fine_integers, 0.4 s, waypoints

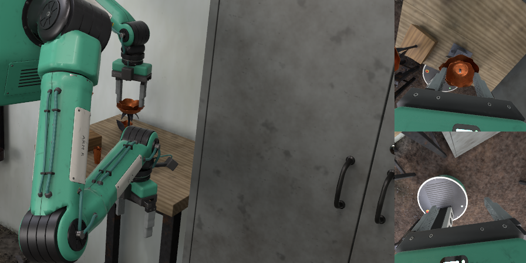R 249 -246 53, 0 0 -100, 0 -100 0, 110. L 487 146 199, 1 0 -100, 57 -82 1, 62. Camera -494 -1278 819, 62 69 -38, 77 -63 10
24857,-24635,5334,31395,11,-60,11000,48709,14604,19932,29927,9347,54,6214

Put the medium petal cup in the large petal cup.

24835,-24643,5350,31404,8,-54,11000,48735,14619,19982,29927,9339,66,7414
